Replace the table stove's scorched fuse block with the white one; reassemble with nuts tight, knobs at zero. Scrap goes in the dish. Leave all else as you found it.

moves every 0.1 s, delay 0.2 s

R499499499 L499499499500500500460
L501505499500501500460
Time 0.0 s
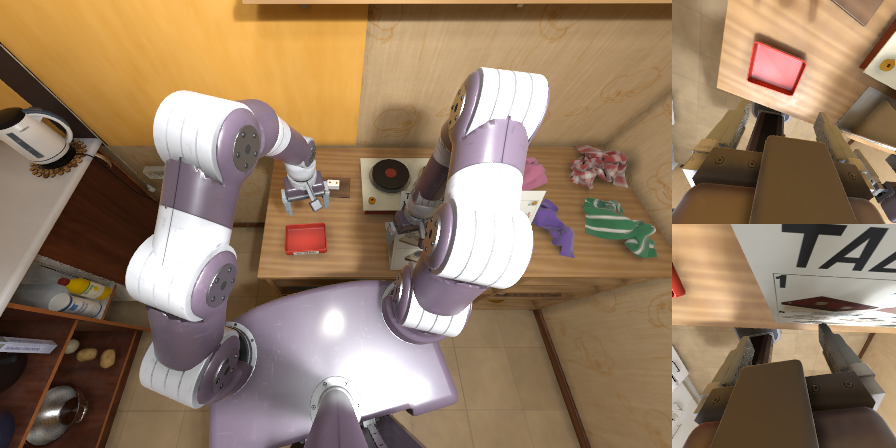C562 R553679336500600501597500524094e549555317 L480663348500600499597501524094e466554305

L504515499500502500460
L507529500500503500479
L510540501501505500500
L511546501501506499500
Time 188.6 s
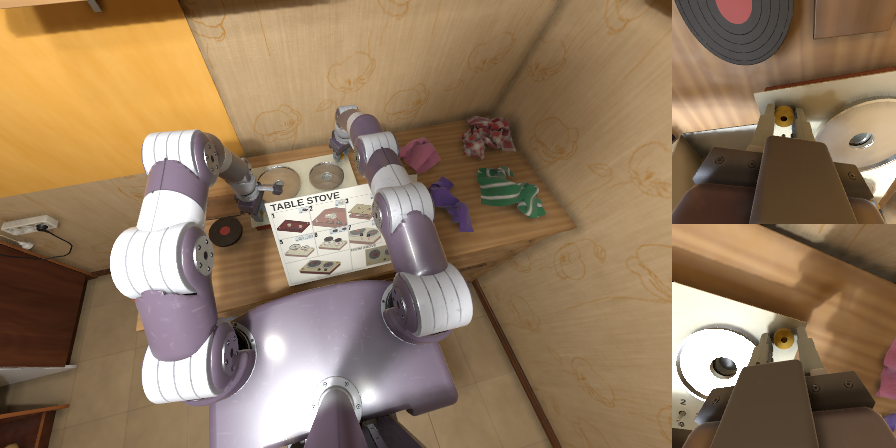C562 R506690428494597525560483579037e523609351 L437693360501600499531501595027e440580320

R500499499499521505500 L499500501501558500500
R500499499497543511500 L500500501501558500500
R500500499496554514500 L500500501502558500500
R500500499496556514500 L500500501502557500500
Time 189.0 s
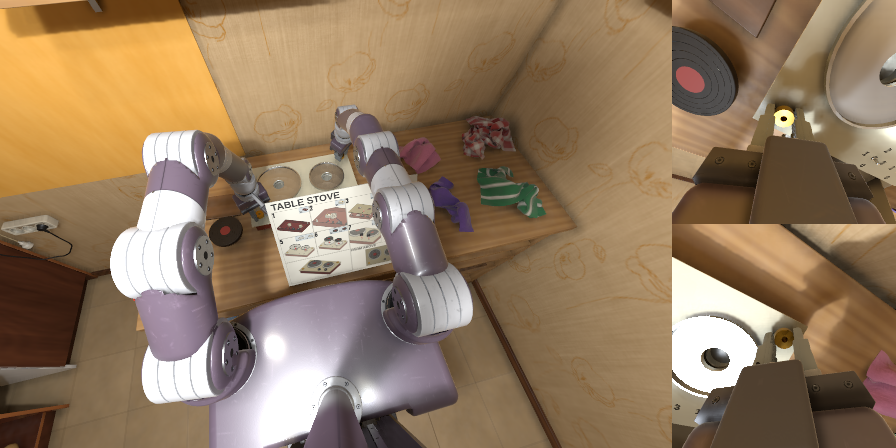C562 R506690428494596526575487565027e523608351 L437693360501600499592500540027e440580320

R500501499497556514500 L500500501501558500500
R500500499497555515500 L500500501501557500500
R500499499497556516500 L501500501501558500500
R500499499497552515510 L501499501501558500500
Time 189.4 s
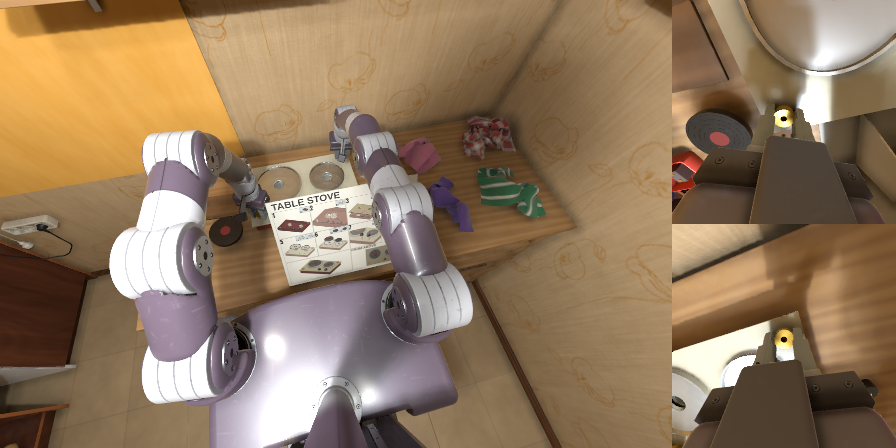C562 R506690428496597526599507491027e523609351 L437693360501600499591499459027e441580320

R500500499498533510500 L501499501501558500500
R501500499500508504500 L501499501501557500500
R501499499502479496500 L501499501501558500500
R500498499503457490500 L502500500501558500500
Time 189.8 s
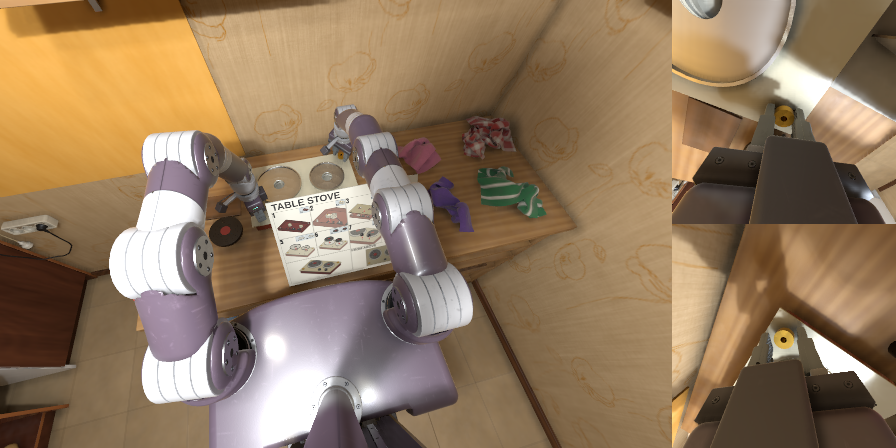C562 R506690428495597525582518446037e523609351 L436693360501600499530499405027e441580319

R500499499503447487500 L502500500501557500500
R501499499504444486500 L502500500501557500500
R501499499504444486500 L502500500502558500500
R501498498504445486500 L502500499501554500500
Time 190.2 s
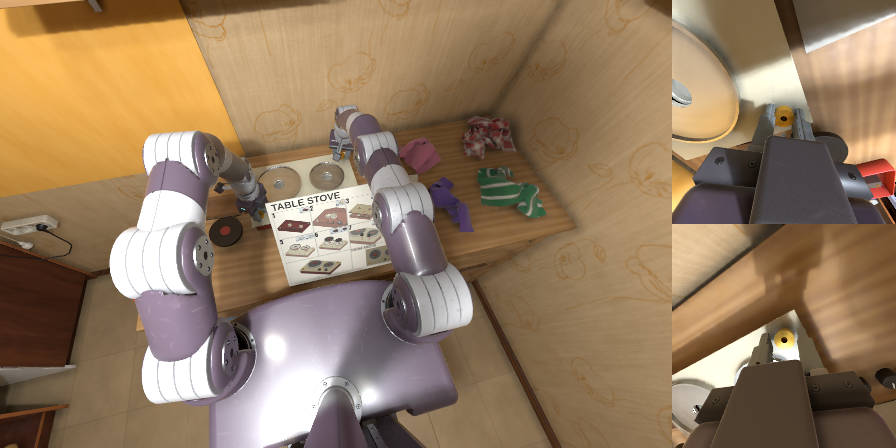C562 R506690428494597525599503513037e523608350 L436693360500600499449499414027e441580319

R500499498503445486500 L501499499501535499500
R500499498503448487500
R501499498502467491500
R501498499501491497479
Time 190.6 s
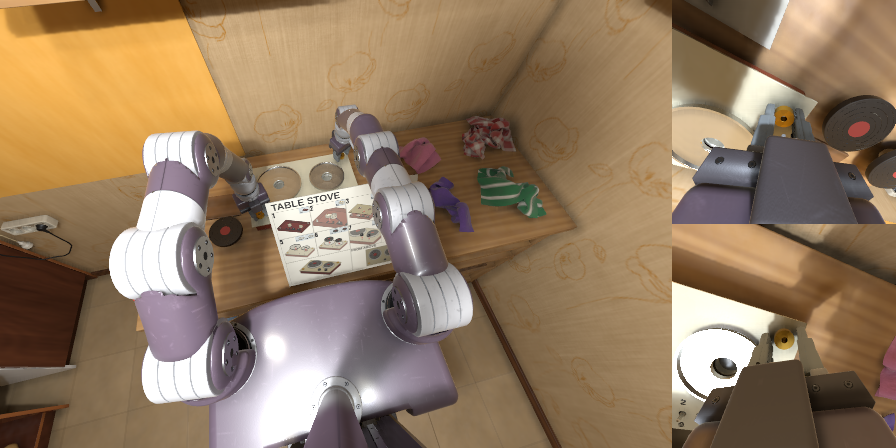C562 R506691428494597525559484579037e523609350 L436693360500600499413500450027e441580319

R500499498499521505500
R500499499498544511500
R500499499497554514500
R500500499497556514500
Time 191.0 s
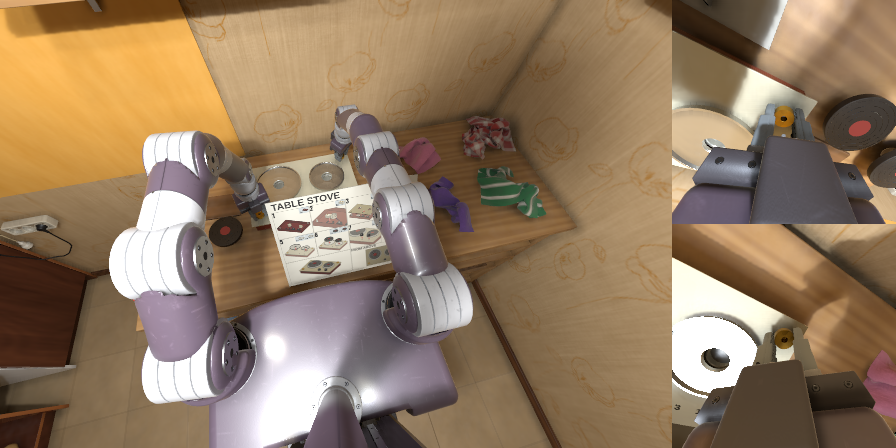C562 R506690428494597525575487565027e523608350 L436693360500600500413500450027e441580319

R500500499497556515500
R500500499497556515500
R500499499497556516500
R500499499497552515500
